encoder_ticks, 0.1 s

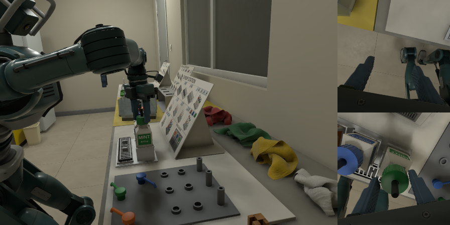R joints 105 39 -101 110 -79 85 -136, 419 -134 170, 1 -1 -100, 44 -90 1, 50. L joints 104 70 -79 124 -73 107 -134, 344 286 252, 1 0 -100, -18 -98 0, 65. Torso joints 320. Base. Camera 241 -903 392, 33 91 -26, 93 -36 -5
3248,2488,904,3301,1144,3020,500,50,3228,2847,1147,3454,1221,3260,526,65,320,0,0,2048

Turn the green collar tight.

3250,2489,901,3303,1143,3016,402,50,3227,2848,1147,3455,1220,3259,526,65,320,0,0,2048
